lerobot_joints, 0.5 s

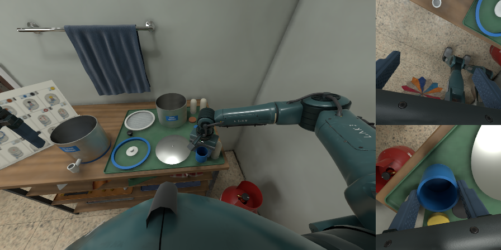R joints 80 34 -104 101 -103 73 -77, 433 -124 57, 1 0 -100, 55 84 0, 57. L joints 109 85 -90 116 -80 106 -137, 351 398 304, 1 0 -100, 18 -98 0, 110. Torso joints 433. Base. Head -8 45. Camera 110 -11 564, 70 -10 -70, -14 -99 0
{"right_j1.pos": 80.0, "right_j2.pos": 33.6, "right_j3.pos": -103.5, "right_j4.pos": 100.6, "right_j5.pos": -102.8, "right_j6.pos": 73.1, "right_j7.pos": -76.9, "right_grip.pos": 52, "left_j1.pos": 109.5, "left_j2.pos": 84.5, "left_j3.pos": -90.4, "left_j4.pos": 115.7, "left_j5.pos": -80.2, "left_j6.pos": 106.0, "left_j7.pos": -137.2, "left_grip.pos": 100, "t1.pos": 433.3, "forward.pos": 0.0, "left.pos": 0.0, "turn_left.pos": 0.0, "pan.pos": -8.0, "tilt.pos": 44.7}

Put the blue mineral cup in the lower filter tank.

{"right_j1.pos": 92.0, "right_j2.pos": 36.2, "right_j3.pos": -97.5, "right_j4.pos": 106.6, "right_j5.pos": -90.8, "right_j6.pos": 83.6, "right_j7.pos": -76.5, "right_grip.pos": 43, "left_j1.pos": 109.7, "left_j2.pos": 84.5, "left_j3.pos": -90.6, "left_j4.pos": 115.7, "left_j5.pos": -80.2, "left_j6.pos": 106.0, "left_j7.pos": -137.2, "left_grip.pos": 100, "t1.pos": 433.3, "forward.pos": 0.0, "left.pos": 0.0, "turn_left.pos": 0.0, "pan.pos": -8.0, "tilt.pos": 44.7}
